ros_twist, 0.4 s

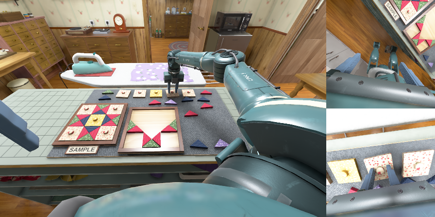R 576 -458 35, 0 0 -100, -47 -88 0, 33. L 269 106 332, 0 0 -100, 0 -100 0, 110. Base. Head -35 43. Camera 97 -48 469, 60 -42 -68, -58 -82 0

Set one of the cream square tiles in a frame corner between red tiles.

right_twist: {linear: {x: 0.000, y: 0.001, z: -0.001}, angular: {x: 0.00, y: 0.00, z: -0.02}}
right_gripper: {position: 0.017}
left_twist: {linear: {x: 0.000, y: 0.000, z: 0.000}, angular: {x: 0.00, y: 0.00, z: 0.00}}
left_gripper: {position: 0.110}
cmd_vel: {linear: {x: 0.000, y: 0.000}, angular: {z: 0.000}}
head: {pan: 0.00, tilt: 0.00}
